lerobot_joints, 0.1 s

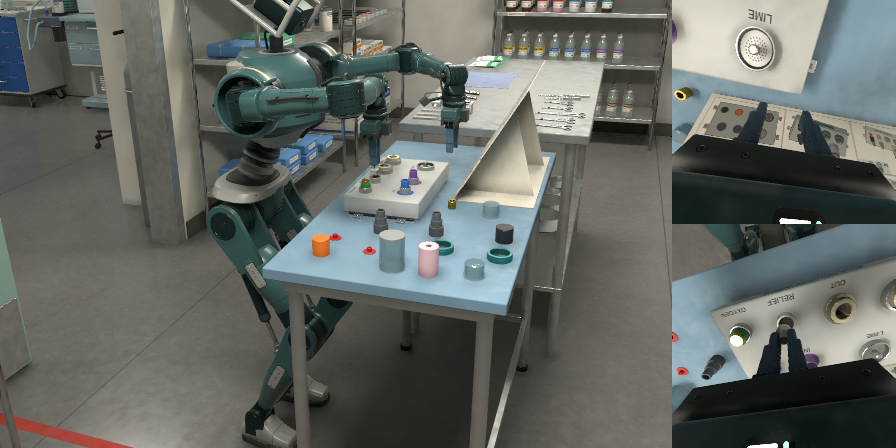R joints 100 16 -95 118 -83 83 -79, 313 3 120, 0 0 -100, 1 100 0, 11. L joints 93 47 -92 98 -88 90 -129, 480 218 114, 0 -1 -100, 0 100 -1, 46. Torso joints 377. Base. Camera 945 -1804 728, -36 85 -38, 93 37 -3
{"right_j1.pos": 99.6, "right_j2.pos": 15.8, "right_j3.pos": -95.4, "right_j4.pos": 117.6, "right_j5.pos": -83.1, "right_j6.pos": 83.2, "right_j7.pos": -78.7, "right_grip.pos": 10, "left_j1.pos": 92.5, "left_j2.pos": 46.9, "left_j3.pos": -91.5, "left_j4.pos": 98.3, "left_j5.pos": -88.0, "left_j6.pos": 89.5, "left_j7.pos": -128.9, "left_grip.pos": 42, "t1.pos": 377.0, "forward.pos": 0.0, "left.pos": 0.0, "turn_left.pos": 0.0}

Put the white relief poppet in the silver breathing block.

{"right_j1.pos": 98.7, "right_j2.pos": 14.9, "right_j3.pos": -96.3, "right_j4.pos": 117.3, "right_j5.pos": -84.4, "right_j6.pos": 82.5, "right_j7.pos": -78.5, "right_grip.pos": 7, "left_j1.pos": 92.5, "left_j2.pos": 46.9, "left_j3.pos": -91.5, "left_j4.pos": 98.3, "left_j5.pos": -88.0, "left_j6.pos": 89.5, "left_j7.pos": -128.9, "left_grip.pos": 42, "t1.pos": 377.0, "forward.pos": 0.0, "left.pos": -0.1, "turn_left.pos": 0.0}
